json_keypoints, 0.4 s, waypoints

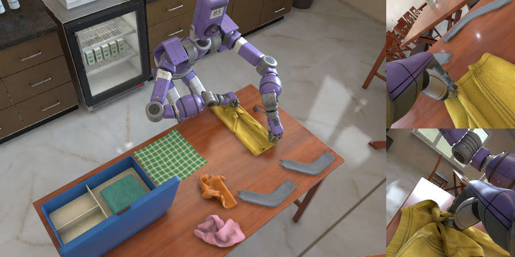R 399 25 39, 8 43 -90, 16 89 44, 0, tips 14 37 125, 21 52 126, 4 51 126, -13 47 121. L 711 23 33, 3 -1 -100, -97 24 -3, 0, tips 14 -39 125, 21 -51 126, 5 -45 125, -13 -47 122. Base. Camera 1343 -1045 1486, -49 41 -77, 61 79 3
{"right": {"points": [389.2, -26.5, 147.3, 397.5, 15.9, 34.9, 400.7, 33.7, 43.7], "thumb": [14.4, 36.6, 125.2], "index": [20.6, 52.3, 126.2], "middle": [4.1, 51.2, 126.0], "ring": [-13.0, 47.0, 121.3]}, "left": {"points": [707.3, 23.9, 152.7, 701.4, 25.2, 32.5, 720.8, 20.4, 33.1], "thumb": [14.3, -38.6, 125.1], "index": [20.7, -50.7, 125.7], "middle": [4.6, -44.9, 124.5], "ring": [-12.6, -47.4, 121.8]}, "base": [0.0, 0.0, 0.000]}

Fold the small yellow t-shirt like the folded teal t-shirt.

{"right": {"points": [387.6, -30.5, 147.9, 395.9, 11.8, 35.4, 399.0, 29.5, 44.1], "thumb": [16.6, 52.9, 119.8], "index": [19.8, 42.0, 123.0], "middle": [4.5, 45.7, 123.3], "ring": [-12.9, 46.8, 121.1]}, "left": {"points": [707.6, 25.2, 151.7, 701.7, 26.4, 31.4, 721.1, 21.6, 32.1], "thumb": [16.0, -53.9, 119.8], "index": [19.8, -39.8, 121.8], "middle": [4.7, -42.8, 123.4]}}
